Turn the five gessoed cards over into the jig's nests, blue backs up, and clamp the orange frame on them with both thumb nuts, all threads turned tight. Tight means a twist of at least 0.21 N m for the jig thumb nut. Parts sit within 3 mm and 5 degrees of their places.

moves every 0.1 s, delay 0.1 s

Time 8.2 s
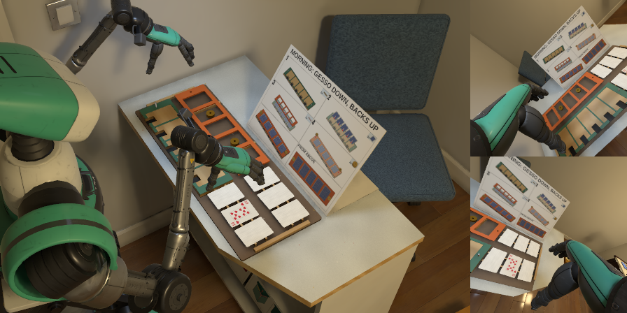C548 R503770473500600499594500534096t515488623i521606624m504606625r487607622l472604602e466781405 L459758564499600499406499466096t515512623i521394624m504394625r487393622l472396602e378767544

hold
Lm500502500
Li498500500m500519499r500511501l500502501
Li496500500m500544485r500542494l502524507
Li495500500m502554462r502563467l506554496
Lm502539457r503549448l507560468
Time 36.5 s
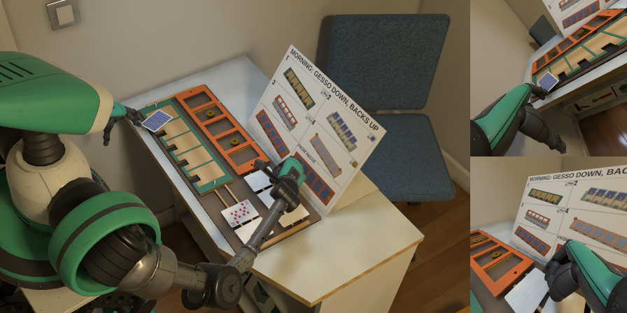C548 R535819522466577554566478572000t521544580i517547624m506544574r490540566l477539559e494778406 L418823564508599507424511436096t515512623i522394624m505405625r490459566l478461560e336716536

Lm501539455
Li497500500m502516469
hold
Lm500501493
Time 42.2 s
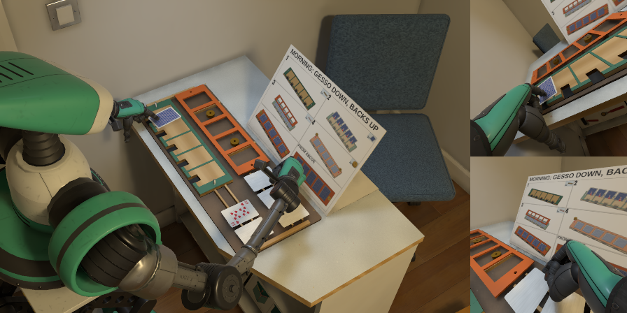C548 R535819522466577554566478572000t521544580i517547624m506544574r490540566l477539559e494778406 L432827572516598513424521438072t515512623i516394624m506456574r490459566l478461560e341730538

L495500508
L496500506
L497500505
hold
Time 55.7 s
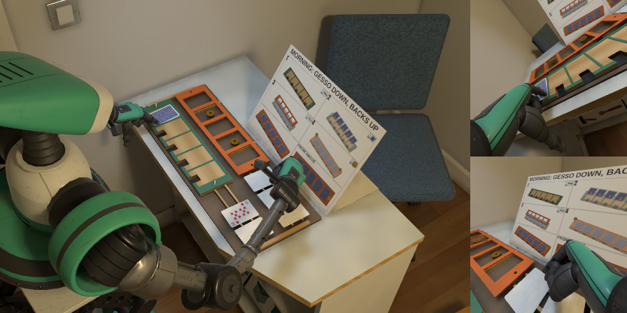C548 R535819522466577554566478572000t521544580i517547624m506544574r490540566l477539559e494778406 L432827568516598513425520438072t515512623i516394623m506456574r490459566l478461560e341730538

L497501503
L497501504
Li499502501
Li499503501
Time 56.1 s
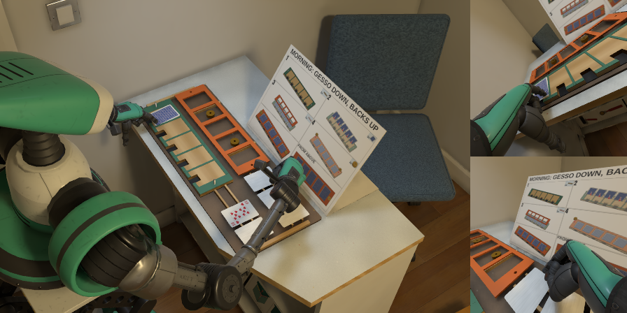C548 R535819522466577554566478572000t521544580i517547624m506544574r490540566l477539559e494778406 L431827569516598513425521438072t515512623i515393623m506456574r490459566l478461560e341729538

hold
L499501501
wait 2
Li500504501
Li500505501
Li500506502
Li500509503
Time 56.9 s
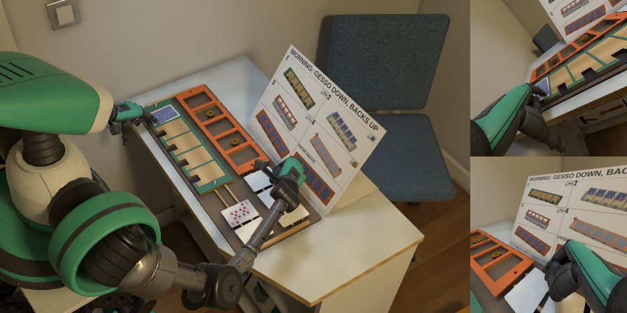C548 R535819522466577554566478572000t521544580i517547624m506544574r490540566l477539559e494778406 L431827569516598513424521438071t515512623i515395623m506456574r490459566l478461560e341729538

Li500510503
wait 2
Li500509502
hold
Li500509502
Li500510503
Li500510502
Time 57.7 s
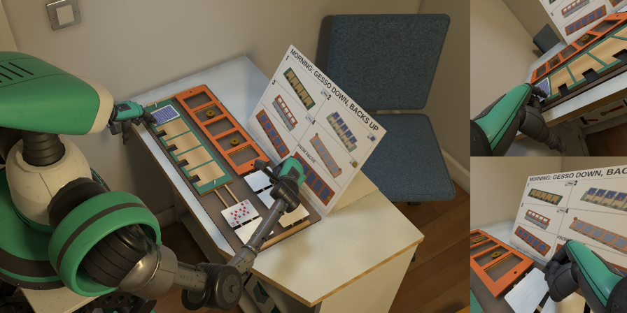C548 R535819522466577554566478572000t521544580i517547624m506544574r490540566l477539559e494778406 L431827569516598514425521438069t515512623i515398625m506456574r490459566l478461560e341729538

hold
L499504499
L498505499i500509502
L498506499i500508502
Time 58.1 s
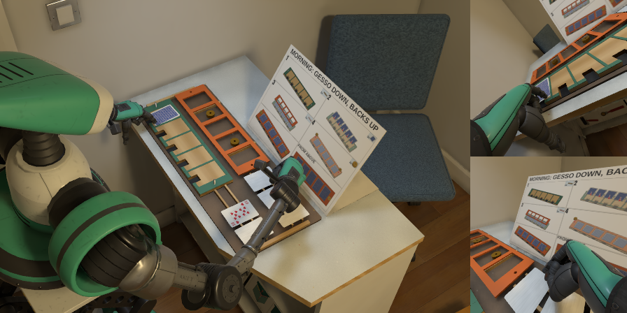C548 R535819522466577554566478572000t521544580i517547624m506544574r490540566l477539559e494778406 L431827570516598514425521438069t515512623i515400625m506456574r490459566l478461560e341729538

Li500509502
L496506502
L493506506
R500500501 L492506508i501510502
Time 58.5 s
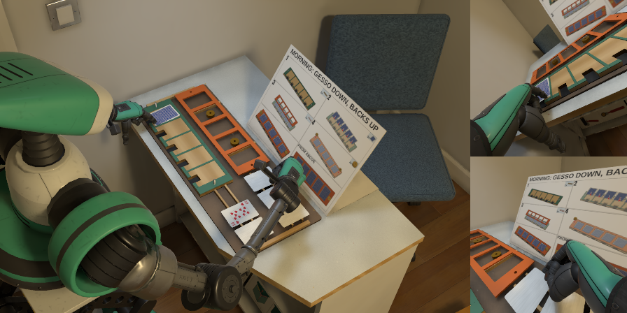C548 R535819522466577554566478572000t521544580i517547624m506544574r490540566l477539559e494778406 L431827570517598514425522438069t515512623i515400625m506456574r490459566l478461560e341730538

hold
L495506503
Li497510502
hold
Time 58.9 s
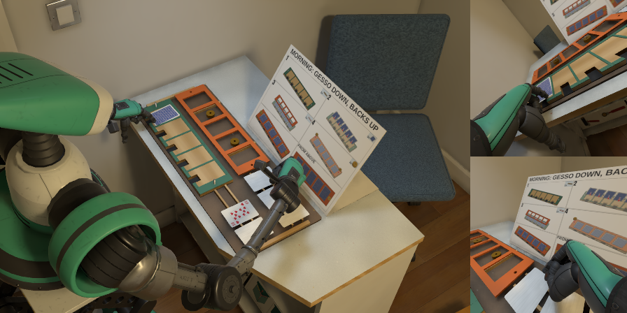C548 R535819522466577555566478572000t521544580i517547624m506544574r490540566l477539559e494778406 L430827571517597514424522439068t515512623i518401626m506456574r490459566l478461560e340729538

Li497509502
Li497508501
Li496507501
Li496506501
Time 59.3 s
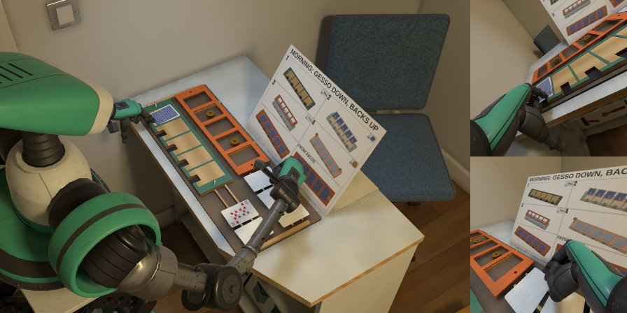C548 R535819522466577555566478572000t521544580i517547624m506544574r490540566l477539559e494778406 L430827571517597514424522439068t515512623i516401626m506456574r490459566l478461560e340729538

L498503499i497506501
L499499498
L499497498i498505500
L497495498i499503500
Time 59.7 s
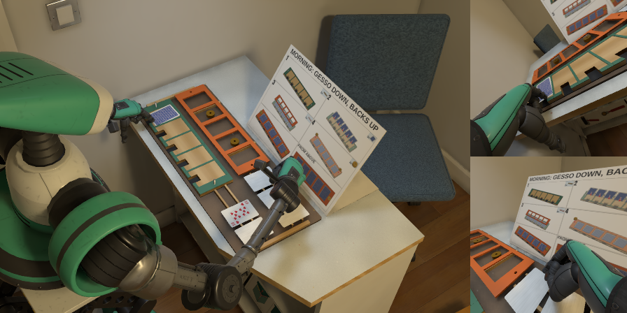C548 R535819522466577554566478572000t521544580i517547624m506544574r490540566l477539559e494778406 L430826571516598514424521438067t515512623i513402626m506456574r490459566l478461560e340728538

L490494498i500501500
L482494499i501495500
L479497500i502492499
L482500500i502492498
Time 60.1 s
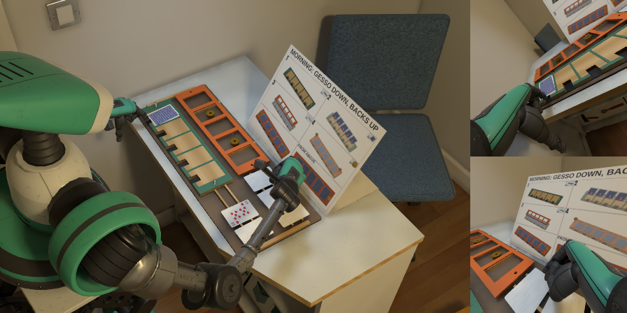C548 R535819522466577554566478572000t521544580i517547624m506544574r490540566l477539559e494778406 L425824571516598513425520438068t515512623i513401625m506456574r490459566l478461560e339724537

L489501500
hold
hold
hold
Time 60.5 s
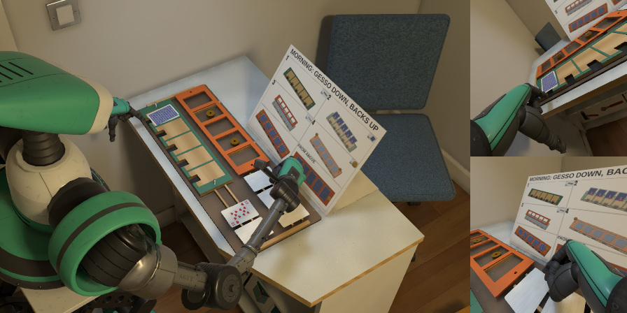C548 R535819522466577554566478572000t521544580i517547624m506544574r490540566l477539559e494778406 L421824571516598513425520438070t515512623i515398625m506456574r490459566l478461560e338720537

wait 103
L504499505
L508498510
L512499515
L514501516
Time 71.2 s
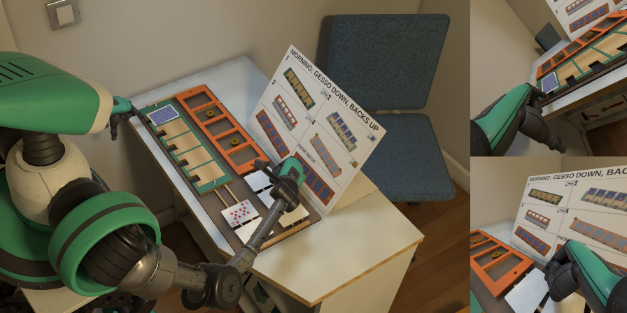C548 R535819522466577554566478572000t521544580i517547624m506544574r490540566l477539559e494778406 L423824572515598513424520438070t515512623i515398625m506456574r490459566l478461560e338722537

L512504512
L508504507
L503505503
L501504501501500499500
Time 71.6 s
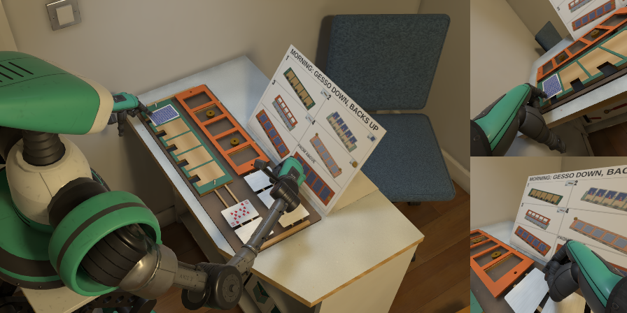C548 R535819522466577554566478572000t521544580i517547624m506544574r490540566l477539559e494778406 L427825577515598513424520438070t515512623i515398625m506456574r490459566l478461560e340727538

hold
L499502499i500496499
Li500495499
hold
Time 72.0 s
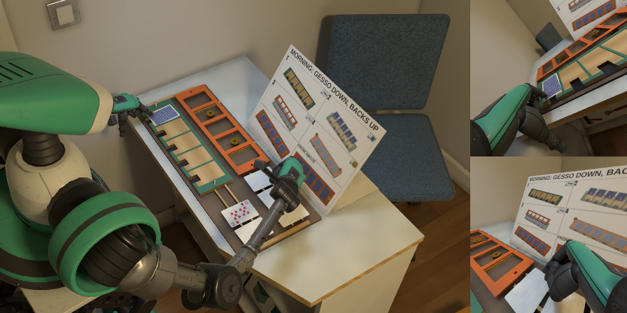C548 R535819522466577554566478572000t521544580i517547624m506544574r490540566l477539559e494778406 L427826578516598514425521438070t515512623i515397624m506456574r490459566l478461560e340728538

hold
L499497499i501500500
L499494497499501501500i500501500
L495491492498500502500
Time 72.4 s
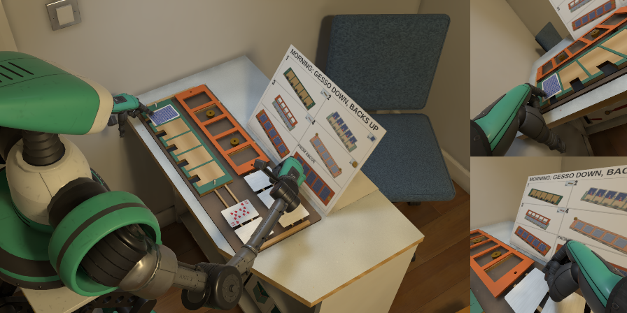C548 R535819522466577554566478572000t521544580i517547624m506544574r490540566l477539559e494778406 L427826577516598513425521438071t515512623i516395624m506456574r490459566l478461560e340728538

L493491487498500503500i500498499
L491495483497500504500
L493500484497500504500
L496504489497500504500
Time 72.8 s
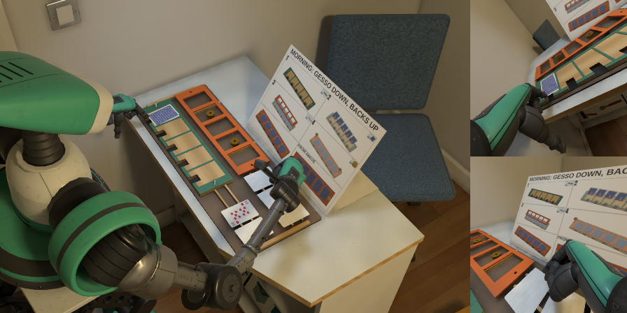C548 R535819522466577554566478572000t521544580i517547624m506544574r490540566l477539559e494778406 L424824572512599510424515437069t515512623i516399625m506456574r490459566l478461560e339723537

L499507494497500504500
L502508498
L503507501
L503504502
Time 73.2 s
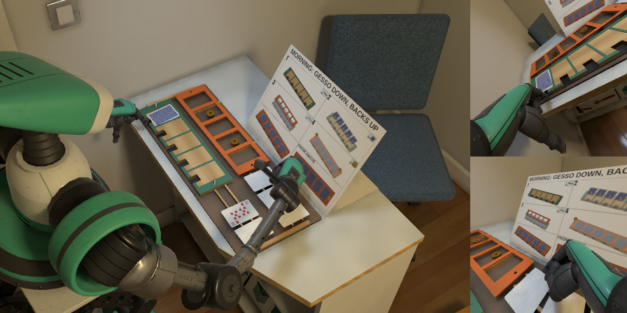C548 R535819522466577554566478572000t521544580i517547624m506544574r490540566l477539559e494778406 L424826570508599507423510437069t515512623i516399625m506456574r490459566l478461560e339724538

L504501503
L503500504
L502500504
L500500504
